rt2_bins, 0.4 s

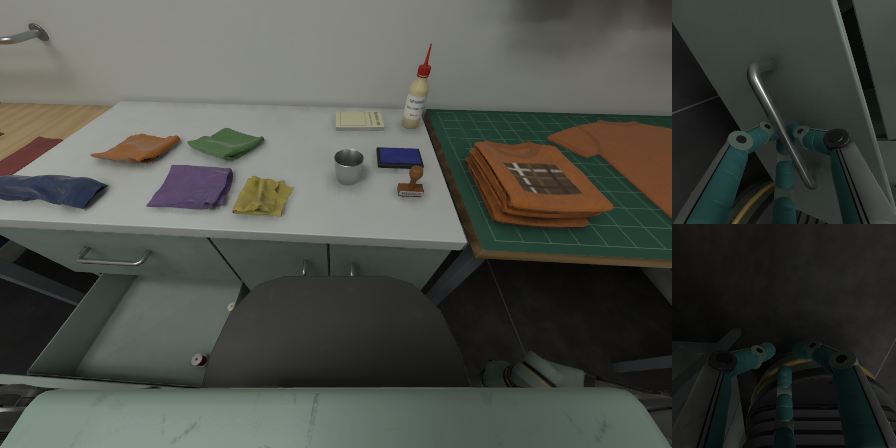R 132 -418 -20, 0 0 -100, -87 50 0, 24, tips 0 -20 147, 18 10 146, -17 10 147. L 84 526 79, 86 8 -51, 51 4 86, 0, tips 0 10 144, 6 -2 145, -4 -2 145. Base. Head 0 52. Camera 97 1 764, 62 0 -79, 0 -100 0

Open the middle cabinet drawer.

0 128 128 128 128 128 128 212 128 128 128 128 128 128 128 128 128 121 128 128 128 128 128 207 128 128 128 128 128 128 128 128 128 128 128 128 128 128
